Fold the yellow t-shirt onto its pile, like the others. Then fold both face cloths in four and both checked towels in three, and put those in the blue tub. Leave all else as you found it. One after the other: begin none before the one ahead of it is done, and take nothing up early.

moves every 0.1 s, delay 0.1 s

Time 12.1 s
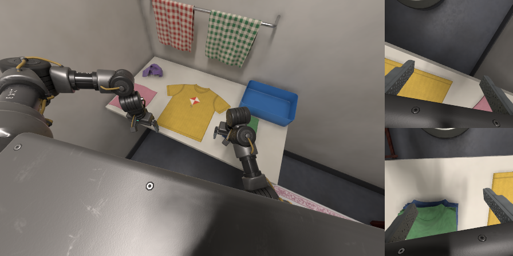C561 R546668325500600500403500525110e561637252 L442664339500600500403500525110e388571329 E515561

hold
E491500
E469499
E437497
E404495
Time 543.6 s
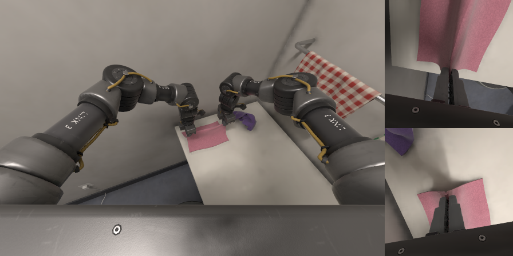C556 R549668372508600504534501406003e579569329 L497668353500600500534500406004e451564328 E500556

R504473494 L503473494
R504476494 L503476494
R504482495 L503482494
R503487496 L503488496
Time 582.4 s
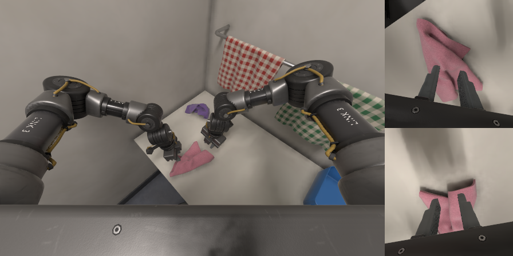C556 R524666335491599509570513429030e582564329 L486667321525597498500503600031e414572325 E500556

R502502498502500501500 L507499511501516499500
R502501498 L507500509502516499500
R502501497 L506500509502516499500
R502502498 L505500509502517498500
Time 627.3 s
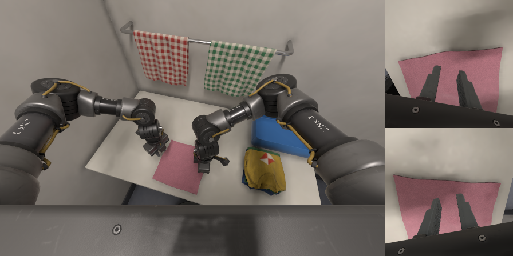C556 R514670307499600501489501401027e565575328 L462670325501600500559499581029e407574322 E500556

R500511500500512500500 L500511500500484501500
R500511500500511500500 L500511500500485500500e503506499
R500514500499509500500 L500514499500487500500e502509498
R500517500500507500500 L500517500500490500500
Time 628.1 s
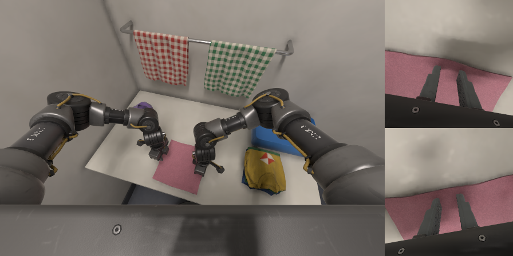C556 R514685307500600500467499406027e565586324 L462685325500600500533500595029e410585319 E500556

R500508500 L500508499
L500502500500500500497
L500502500500500500509
hold
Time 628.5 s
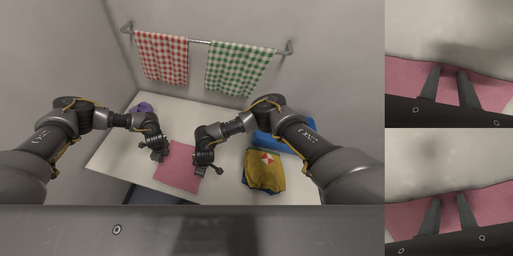C556 R514688307500600500467500405027e565588324 L462688325500600500533500594026e410586319 E500556

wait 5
R501502500
hold
hold
hold
hold
R500502500500500500496 L499501500500500500496
hold
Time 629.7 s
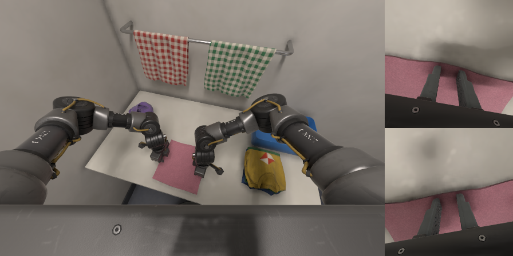C556 R514688307499600500467500405027e565588323 L462688325500600500533500594028e410586319 E500556

L500502500
L500502500500500500497
hold
hold
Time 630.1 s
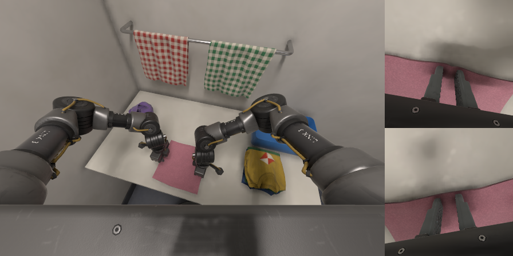C556 R514688307499600500467500405023e565588323 L462688325500600500533500594021e410586319 E500556

R501501500500500500496 L499502500500500500497
R501502500
R501502500500500499497
hold
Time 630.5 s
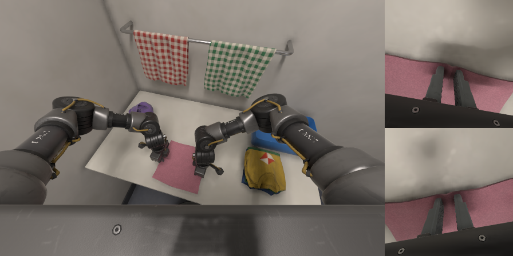C556 R514688307499600500467500405016e565588323 L462688325501600500533500594018e410586319 E500556

R500502500499500500497 L499502500499500500496
hold
hold
hold
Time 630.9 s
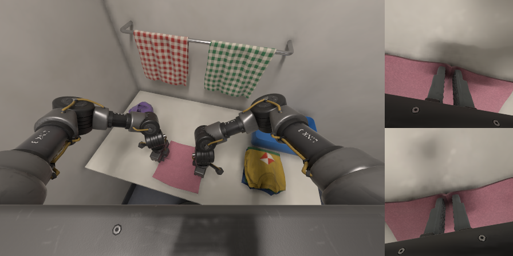C556 R514688307499600500468500405014e565588323 L462688325501600500533500594014e410586319 E500556

R501502500500500500496 L500502500500500500496
hold
R501502500500500500497 L500502500500500500497
hold
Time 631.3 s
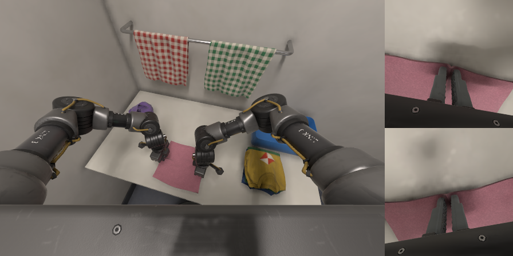C556 R514688307499600500468500405005e565588324 L462688325501600500533500594006e410586319 E500556

hold
hold
L499502500500500500495
hold
hold
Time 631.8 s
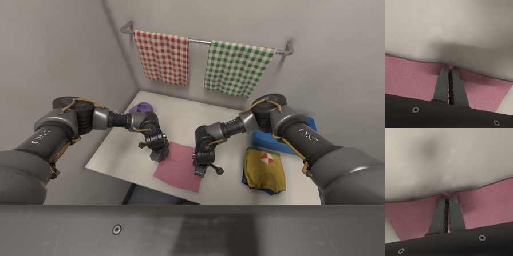C556 R514688307499600500468500405005e565588323 L462688325501600500533500594004e410586319 E500556

hold
hold
hold
hold
hold
hold
hold
hold
hold
hold
hold
hold
hold
hold
hold
hold
hold
hold
hold
hold
hold
hold
hold
hold
hold
L499503500
hold
L499502500
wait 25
R501498500 L499497500
R501492500 L499492499500500501500
R500485500500500499500 L499485500
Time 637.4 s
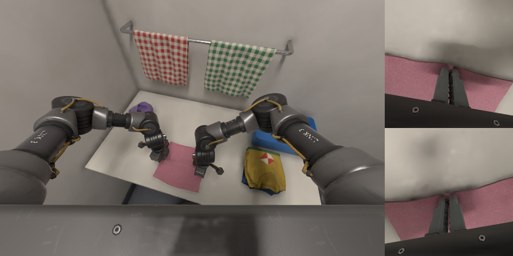C556 R514686307499600500467500405005e566587324 L462686325500600500533500594004e410585319 E500556

R500479499 L500479500
R500476499499501499500 L500476499
R500475499499502499500 L500474500500502501500
R499475498500506500500 L501474501499506501500
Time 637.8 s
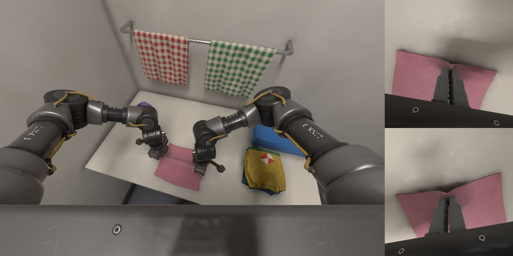C556 R514676307500600499466500406005e565581326 L462676325500600500534500594004e408579321 E500556

R498475496500509500500e496483505 L502474502499509500500
R497475493500510500500e490477506 L503475503500510500500
R494475490500511500500e485474506 L503476503500511500500
R493476487500511499500e483474505 L505477505500511500500e506474509
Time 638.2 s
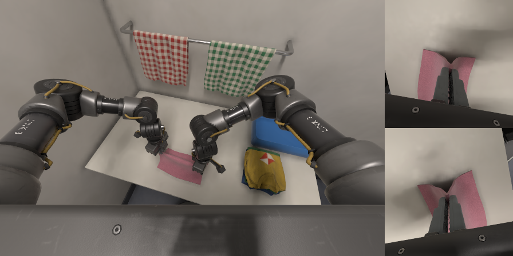C556 R513665304500600500452500412005e562571329 L463665326500600500547500588004e408571323 E500556

R493477485499511499500e480473504 L505478506500511500500e509469509
R493480484499510500500e481477502 L506479506500510500500e508474507
R494482484500509500500 L506481506500509500500
R495486487500507500500 L505486505500507500500
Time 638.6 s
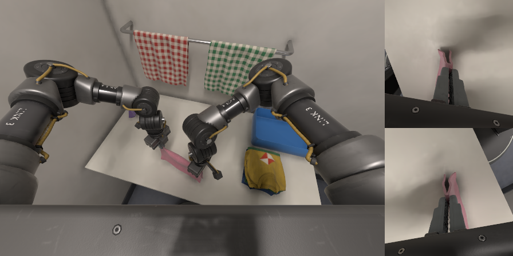C556 R510656297500600500440500420005e554562330 L465656329500600500559500580004e411560326 E500556

R496490491500504500500 L503490503500506500500
R498496495500502500500 L502495502
R499499498499501500500
hold
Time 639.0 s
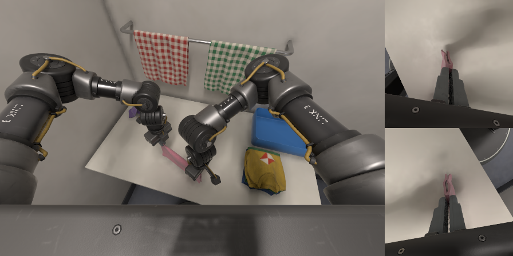C556 R509654295500600499436500423005e552560329 L466653330500600500563500577004e412558327 E500556

hold
R500500500
hold
hold
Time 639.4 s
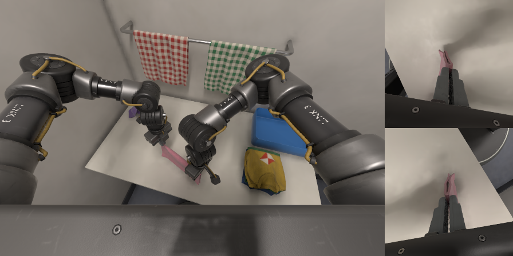C556 R509654295500600499436499423005e552560329 L466653330500600500563500577004e412558327 E500556

hold
hold
hold
hold
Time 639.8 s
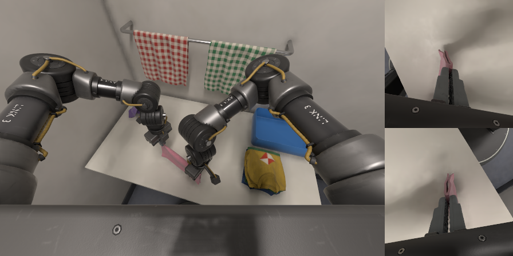C556 R509654295500600499436499423005e552560329 L466653330500600500563500577004e412558327 E500556

hold
hold
hold
hold
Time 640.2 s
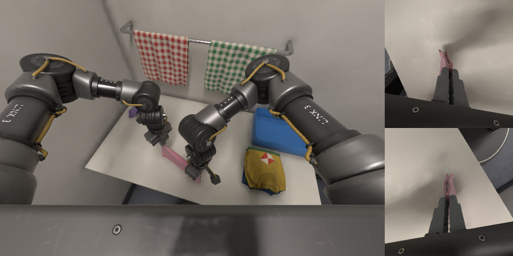C556 R509654295500600499436499423005e552560329 L466654330500600500563500577004e412558327 E500556

hold
hold
hold
hold
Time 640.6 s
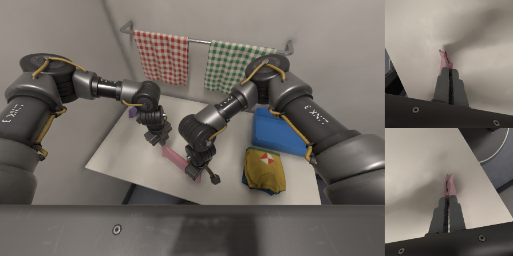C556 R509654295500600499436499423005e552560329 L466654330500600500563500577004e412558327 E500556

hold
hold
hold
R501503502 L501504501
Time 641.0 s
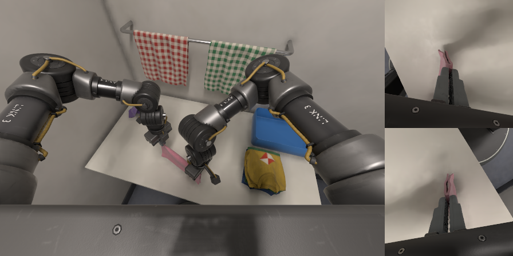C556 R509654295500600499436499423005e552560329 L466654330500600500563500577004e412558327 E500556

R503508504501500500500 L503508503
R505512506 L506512506
R507514509 L508515509500501500500
R510516512 L510517511
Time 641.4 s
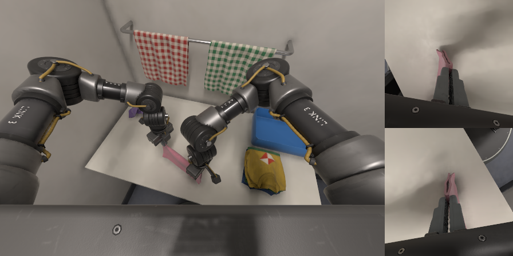C556 R511658298500600500436500423005e555564329 L469658332500600500564500577004e415562327 E500556

R512518513 L511517513
R513517515 L512517515
R513517515 L513516515
R512516515 L513516515
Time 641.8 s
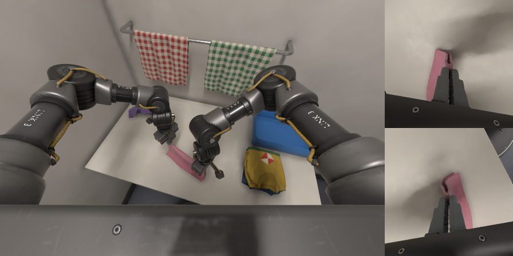C556 R516666304500600500436500423005e563569329 L474666338499600499564501577004e422567328 E500556

R513516515 L513516515
R513516515 L513516515
R513516515e515504499 L513516516
R513515516 L513515517
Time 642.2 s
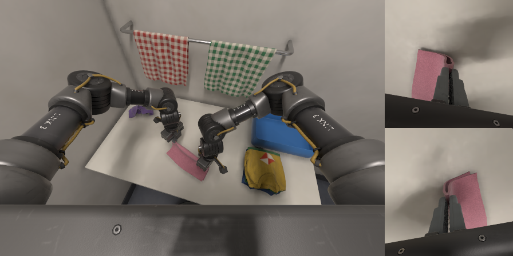C556 R521673310500600500436500423005e570572329 L479673345500600500564501577004e431572328 E500556

R513514516 L513515515
R514514516 L514514516
R514514516 L514513517
R514513517 L514513517
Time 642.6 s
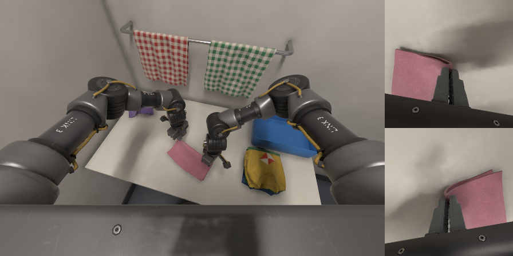C556 R527680318500600500436500423005e576575327 L485680352500600499564501577004e442577327 E500556

R514512517 L514512517
R514511516 L514511515
R512509514 L512509514
R509506511 L509507511
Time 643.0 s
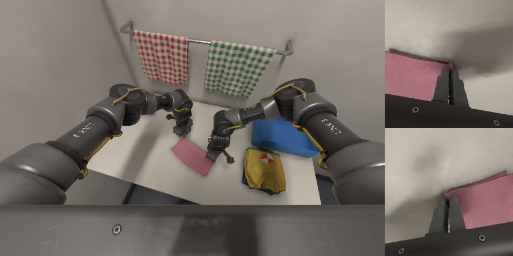C556 R533684325500600500436500423005e581577326 L491684359500600500564501577004e455581323 E500556

R507504508 L507504508
L504502504
R500501501501500500500
hold
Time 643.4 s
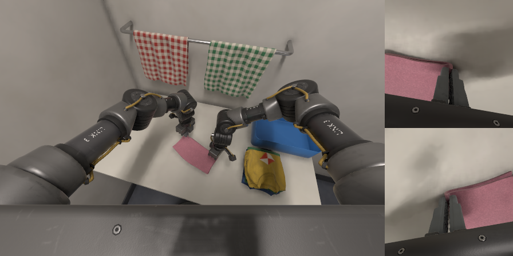C556 R535686327500600500436500423005e582577326 L493686361499600500564500577004e460583322 E500556

hold
R502499502500500500517 L502500503500500500518
R504500504 L504500505
R505500506 L505500505
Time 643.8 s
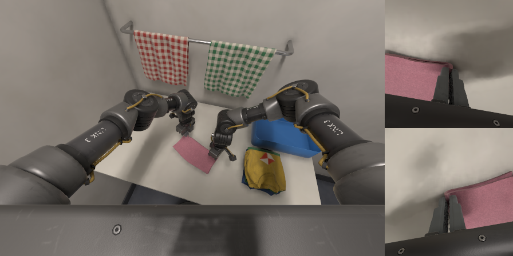C556 R536686328500600500437501423007e583577326 L494686362500600500564500577016e463583321 E500556

R505500505 L504500505
R504500505 L504500505
R504500505 L504500505
R504500505 L504501505e516504492
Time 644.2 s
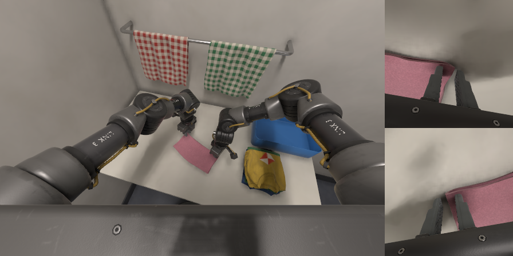C556 R537686330500600500436500423022e584576326 L495686365500600500564500577022e470585318 E500556

R504500505 L504500505e516504492
R504500505 L504500505
R504500505 L505500504
L503500503
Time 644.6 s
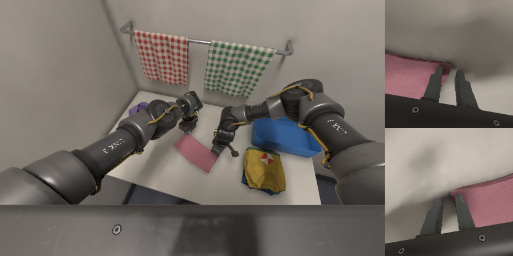C556 R539686332500600500436500423022e585576326 L497686366499600500564501577022e476587314 E500556

hold
L500500500
hold
R500499500 L500499500
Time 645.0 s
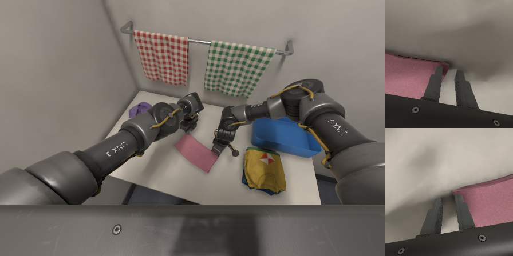C556 R539686332500600500436501423022e585576326 L497686367500600500564500577022e477588313 E500556

R500494500e500493502 L499495499500499500500e494492507
R500488500e502488503 L499489499
R500482500500498500500e503486503 L498482499500499500500
R500479500500496500500e504485503 L497479497500497500500
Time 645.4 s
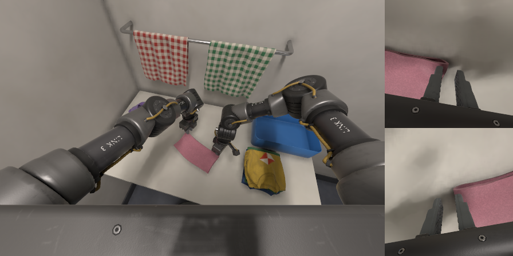C556 R539681332500600500437500422022e586572327 L497682366499600500563500578022e471582318 E500556

R500478500501492499500e500482504 L495477497500492499500
R499479500501487498503 L493478497500487499503
R499479501501485498500 L490478497500484500500
R498481501501485498500 L487481497499484500500
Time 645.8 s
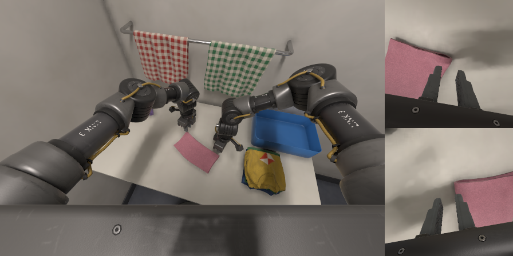C556 R539672333502600502451503413025e586564329 L494672365500600501548499588025e458574325 E500556

R498483501501484497500 L484483497499485499500
R498485502501484497500 L483485497500485499500
R497488502501486498500 L481488497500485500500
R497492502501488498500 L481492498499487500500
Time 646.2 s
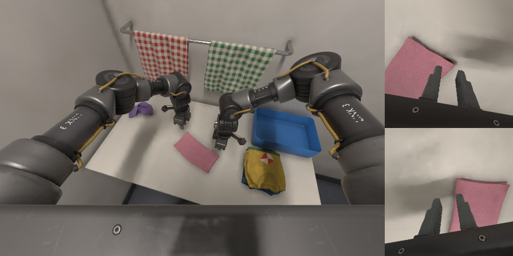C556 R538665334505600505473506404025e583558330 L487665364500600501527499596025e445570328 E500556

R498495501501490499500 L485495498499490500500
R499497501501493499500 L489497498500493500500
L494499499
R500500500500499500500
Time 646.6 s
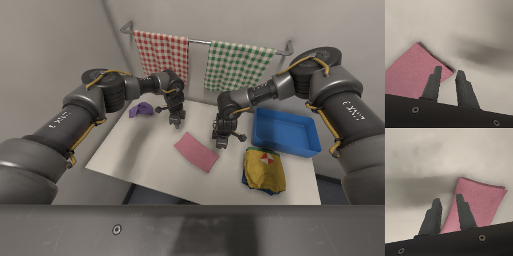C556 R537664334506600507483508402025e581556330 L481664364500600501516499599025e438570328 E500556

hold
hold
hold
R500500498 L500500498 B501500500
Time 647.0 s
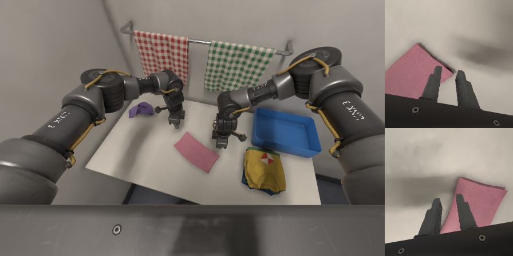C556 R537664334505600507484507402025e581556330 L481664364500600501516499599025e439570328 E500556

R499500496e498496501 L500500496 B503500500
R499500494e498496501 L500500494 B506500500
R500500492 L500500493 B508500500
R501500490 L500500491 B510500500
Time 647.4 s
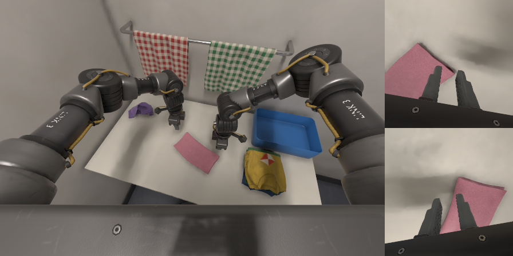C556 R537663332505600507484507402025e581555331 L482663361500600501517499599025e437570329 E500556

R500500489 L500500488 B512500500
R500500487 L500500486 B514500500
R500500486 L500501485 B515500500
R500500485 L499501485 B515500500
